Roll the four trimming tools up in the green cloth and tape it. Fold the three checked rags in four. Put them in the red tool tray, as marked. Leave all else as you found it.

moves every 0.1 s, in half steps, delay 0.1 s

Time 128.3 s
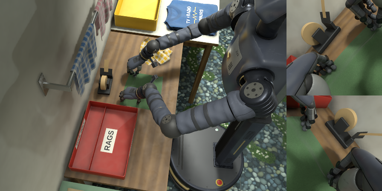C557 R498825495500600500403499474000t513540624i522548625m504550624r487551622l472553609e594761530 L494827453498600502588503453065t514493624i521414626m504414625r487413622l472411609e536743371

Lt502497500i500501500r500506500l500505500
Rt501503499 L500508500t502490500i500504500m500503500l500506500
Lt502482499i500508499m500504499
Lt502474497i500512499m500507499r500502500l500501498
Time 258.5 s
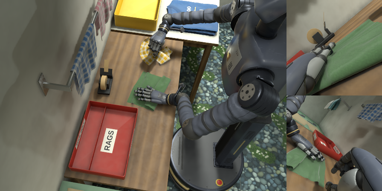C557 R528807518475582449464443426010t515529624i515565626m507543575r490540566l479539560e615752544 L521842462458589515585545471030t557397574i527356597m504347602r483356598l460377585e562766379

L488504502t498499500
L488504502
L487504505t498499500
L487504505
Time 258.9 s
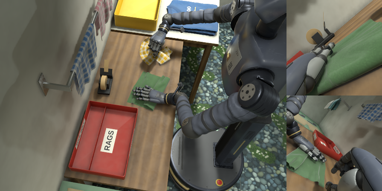C557 R528807518475582449464443426010t515529624i515565626m507543575r490540566l479539560e615752544 L518842463458589515585545471030t555396574i527356597m504347602r483356598l460377585e561765381

L487504505t500501500
L489504504
L489506504t500501500
L487506505t499500500
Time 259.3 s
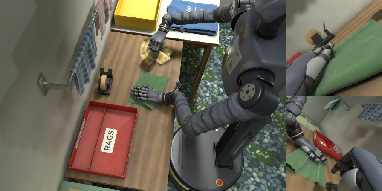C557 R528807518475582449464443426010t515529624i515565626m507543575r490540566l479539560e615752544 L516842464458589515585545471030t554396574i527356597m504347602r483356598l460377585e561765382

L487506505t500500501
L487504507t501500500
L487504505
L489504504t501500500
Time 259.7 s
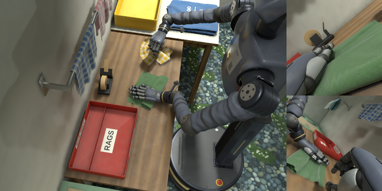C557 R528807518475582449464443426010t515529624i515565626m507543575r490540566l479539560e615752544 L513842465458589515585545471030t554396574i527356597m504347602r483356598l460377585e560765384

L489504504t502500500
L489502504
L487502505
L487504505t501501500
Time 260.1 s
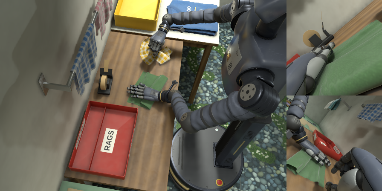C557 R528807518475582449464443426010t515529624i515565626m507543575r490540566l479539560e615752544 L510842467458589515585545471030t556396574i527356597m504347602r483356598l460377585e560764387

L489504504
L489504504t499500501
L489504504t499500501
L487502505
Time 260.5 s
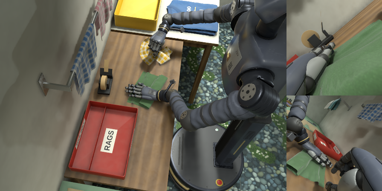C557 R528807518475582449464443426010t515529624i515565626m507543575r490540566l479539560e615752544 L508842468458590515585545471030t557397574i527356597m504347602r483356598l460377585e560763388

L489502504500500502500
L491504504
hold
L498502500
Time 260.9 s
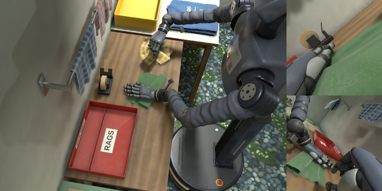C557 R528807518475582449464443426010t515529624i515565626m507543575r490540566l479539560e615752544 L506842469458589515585545471030t555396575i527356597m504347602r483356598l460377585e560763390

Lt500500499
hold
Lt500499499
Lt499499500
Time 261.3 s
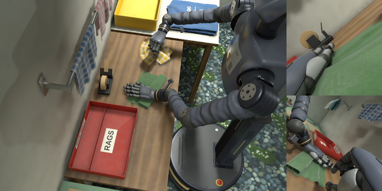C557 R528807518475582449464443426010t515529624i515565626m507543575r490540566l479539560e615752544 L505842469458589515585545471030t555396574i527356597m504347602r483356598l460377585e560763390

hold
Lt500500501
Lt501501500
L500498500500500500500
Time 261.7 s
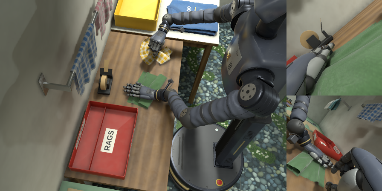C557 R528807518475582449464443426010t515529624i515565626m507543575r490540566l479539560e615752544 L505842469458589515585545471030t556396574i527356597m504347602r483356598l460377585e560763390

L500494500t501500500
L500486498500500502500t498499500e502504487
L500478500t499499500e504506481
L505476497e503506477
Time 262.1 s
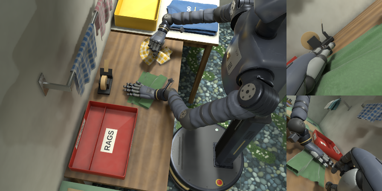C557 R528807518475582449464443426010t515529624i515565626m507543575r490540566l479539560e615752544 L505840469458589515585545471030t556396574i527356597m504347602r483356598l460377585e559763389

L519480494
L534490487t501501500
L549496482500500502500
L559498478t499500500
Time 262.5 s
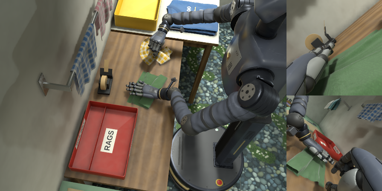C557 R528807518475582449464443426010t515529624i515565626m507543575r490540566l479539560e615752544 L510837467457589515584545471030t556396574i527356597m504347602r483356598l460377585e561765384

L561498479
L553500481e513510475
L538508484
L521512492
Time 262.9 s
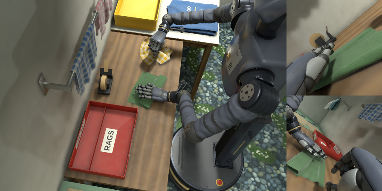C557 R528807518475582449464443426010t515529624i515565626m507543575r490540566l479539560e615752544 L523837462456589515584546471030t555396574i527356597m504347602r483356598l460377585e565768376

L511514496
L505514497
hold
L500502500
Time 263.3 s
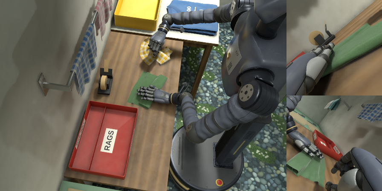C557 R528807518475582449464443426010t515529624i515565626m507543575r490540566l479539560e615752544 L525840462457589515584546471030t555396574i527356597m504347602r483356598l460377585e566769376

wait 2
L500500500
L500504500
L500506500
L498506500
